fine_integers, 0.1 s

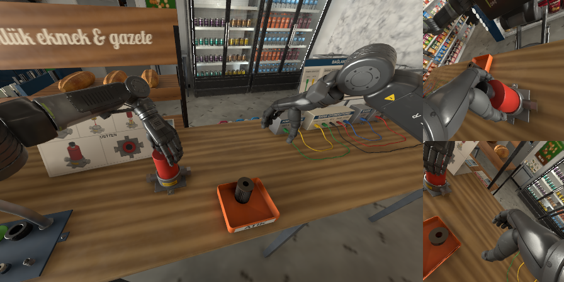R 508 -256 244, 0 0 -100, 90 45 0, 75, tips 15 2 125, 21 92 125, 4 92 126, -13 92 122, -28 94 108. L 539 111 141, 0 1 -100, 71 70 1, 84, tips 16 4 124, 21 -96 125, 4 -96 125, -13 -96 121, -27 -94 107. Base. Camera 177 -12 499, 76 -9 -64, -11 -99 2
50844,-25605,24420,-16542,-26703,-28,7519,1478,162,12454,2117,9174,12511,431,9187,12557,-1252,9207,12181,-2783,9362,10760,53947,11111,14063,-12177,-28958,-157,8447,1557,353,12435,2092,-9585,12526,355,-9604,12542,-1293,-9566,12132,-2718,-9400,10741,0,0,0

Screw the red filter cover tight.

50855,-25574,24400,-16541,-26701,-21,7553,1493,82,12442,2116,9217,12511,436,9177,12560,-1248,9226,12180,-2783,9380,10790,53837,11106,14113,-4567,-31093,-50,8395,1503,296,12440,2106,-9599,12523,355,-9649,12539,-1292,-9603,12127,-2760,-9668,10621,6,-1,-3
